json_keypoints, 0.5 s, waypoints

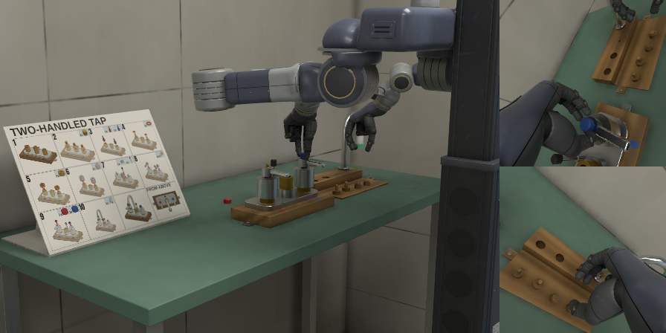R 388 -336 133, 0 0 -100, 100 1 0, 32, tips 15 24 124, 24 70 125, 7 70 125, -10 41 66, -22 39 60. L 399 -75 149, 2 0 -100, -77 63 -1, 25, tips 16 -26 124, 24 -65 125, 5 -66 125, -10 -42 57, -22 -42 51. Base. Camera -678 1372 487, 65 -74 -20, -75 -66 0
{"right": {"points": [387.7, -336.3, 253.1, 361.8, -336.6, 133.1, 413.4, -336.0, 133.1], "thumb": [15.3, 23.5, 124.1], "index": [24.3, 69.7, 125.1], "middle": [6.8, 70.5, 125.2], "ring": [-9.8, 40.7, 66.3], "little": [-21.6, 38.8, 59.9]}, "left": {"points": [396.5, -75.7, 269.4, 381.6, -61.0, 149.2, 416.1, -89.3, 149.7], "thumb": [15.5, -25.8, 124.2], "index": [24.1, -65.3, 125.4], "middle": [5.3, -65.6, 125.4], "ring": [-9.9, -42.0, 56.8], "little": [-22.1, -41.5, 51.2]}, "base": [0.0, 0.0, 0.000]}

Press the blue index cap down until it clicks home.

{"right": {"points": [387.7, -336.3, 253.1, 361.9, -336.6, 133.1, 413.5, -336.0, 133.1], "thumb": [15.3, 22.7, 124.2], "middle": [6.7, 70.6, 125.2], "ring": [-9.8, 40.8, 66.1], "little": [-21.5, 38.9, 60.0]}, "left": {"points": [397.7, -76.1, 277.8, 380.8, -60.4, 157.6, 417.7, -90.6, 158.0], "thumb": [14.7, -25.8, 124.2], "index": [24.1, -68.4, 125.4], "middle": [6.3, -68.2, 125.4], "ring": [-9.9, -40.2, 63.3], "little": [-20.7, -38.8, 59.3]}}
